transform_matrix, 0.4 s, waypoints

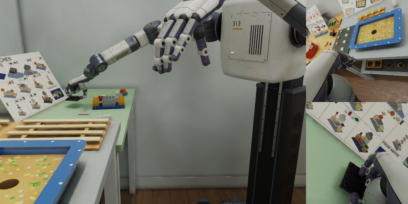R 487 -735 801, 8 -8 -99, 71 -70 11, 23, tips 16 20 107, 17 72 108, 6 45 63, -10 42 56, -22 42 51. L 593 199 1085, 0 0 -100, -100 0 0, 96, tips 15 12 123, 21 -106 124, 4 -106 125, -13 -107 122, -28 -104 102. Base. Camera 941 592 1150, -55 -79 -26, -82 58 -1
right matrix: 0.700 0.709 0.081 0.487 0.714 -0.696 -0.079 -0.735 0.000 0.114 -0.994 0.801; gripper: 0.023; thumb: 0.016 0.020 0.107; index: 0.017 0.072 0.108; middle: 0.006 0.045 0.063; ring: -0.010 0.042 0.056; little: -0.022 0.042 0.051
left matrix: 0.000 -1.000 -0.002 0.593 -1.000 0.000 -0.001 0.199 0.001 0.002 -1.000 1.085; gripper: 0.096; thumb: 0.015 0.012 0.123; index: 0.021 -0.106 0.124; middle: 0.004 -0.106 0.125; ring: -0.013 -0.107 0.122; little: -0.028 -0.104 0.102
base: 0.000 0.000 0.000

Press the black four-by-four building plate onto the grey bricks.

right matrix: 0.539 0.837 0.096 0.390 0.842 -0.536 -0.057 -0.667 0.004 0.111 -0.994 0.840; gripper: 0.008; thumb: 0.016 0.025 0.105; index: 0.018 0.066 0.106; middle: 0.006 0.044 0.063; ring: -0.010 0.042 0.057; little: -0.022 0.042 0.050
left matrix: 0.000 -1.000 -0.001 0.592 -1.000 0.000 -0.001 0.199 0.001 0.001 -1.000 1.085
